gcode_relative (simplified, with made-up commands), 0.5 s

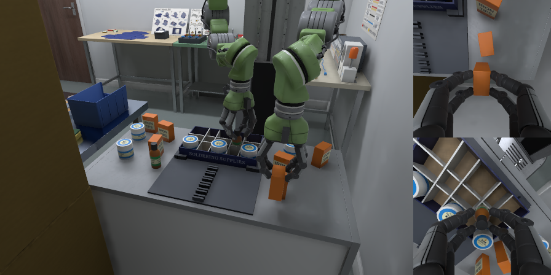R 433 -34 81, 1 0 -100, -71 71 -1, 25, tips 18 -21 146, 18 21 146, -18 21 146, -18 -21 146. L 665 115 122, 0 0 -100, -2 100 0, 26, tips 18 20 146, 18 -22 146, -18 -22 146, -18 20 146. Base. Camera 1230 110 522, -83 -26 -50, -30 96 -1

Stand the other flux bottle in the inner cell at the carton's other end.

T1 G91 G1 X22.7 Y-36.8 Z33.4 A-0.2 B0.2 C-2.4 S26.8
T1 M100 (ring) 0.0 -1.2 0.1
T2 G91 G1 X-69.5 Y-56.4 Z32.6 A0.0 B0.0 C0.0 S11.5
